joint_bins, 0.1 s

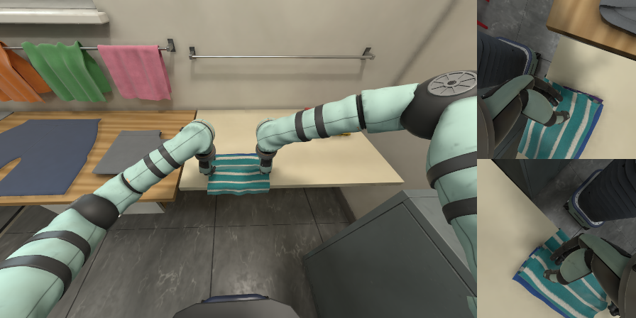R joints 115 44 -116 92 112 -59 -93, 599 -126 808, 74 -4 -67, -67 4 -74, 20, tips 13 23 105, 18 55 105, 3 56 105. L joints 68 28 -41 89 93 -122 -104, 600 68 809, 69 -28 -67, 62 -25 75, 20, tips 13 -23 104, 18 -55 105, 3 -55 105. Torso joints 160. Base. Head -3 34. Camera 206 -5 1270, 66 -4 -75, -5 -100 1

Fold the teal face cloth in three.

129 129 127 132 127 129 129 62 128 128 128 128 128 128 128 128 128 128 129 127 131 131 126 133 63 128 128 128 128 128 128 128 128 128 128 128 128 128 128 128
